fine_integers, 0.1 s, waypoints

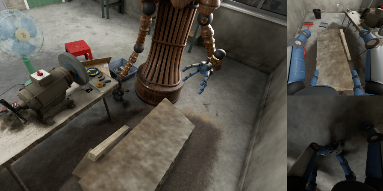R 292 -444 19, 0 0 -100, 78 -63 0, 22, tips 0 -21 177, 117 0 176, 0 20 177, -117 0 176. L 643 197 759, 66 -56 -50, -13 -74 66, 195, tips 0 110 179, 110 0 179, 0 -110 179, -110 0 179. Base. Camera 1574 -77 1474, -70 -4 -72, -17 98 11
29157,-44370,1860,-28296,-13579,-22,2219,0,-2136,17726,11727,10,17569,32,2043,17745,-11747,-21,17612,64295,19651,75854,22291,1831,9163,19540,0,10968,17886,10977,-2,17882,-1,-10977,17882,-10976,-1,17882,0,0,0

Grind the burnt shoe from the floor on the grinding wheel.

29031,-44489,1992,-28211,-13783,-7,2226,0,-2129,17720,11768,10,17550,32,2068,17734,-11788,-22,17593,64350,19580,75820,22292,1830,9162,19540,0,10968,17886,10977,-2,17882,-1,-10977,17882,-10976,-1,17882,3,-97,-7
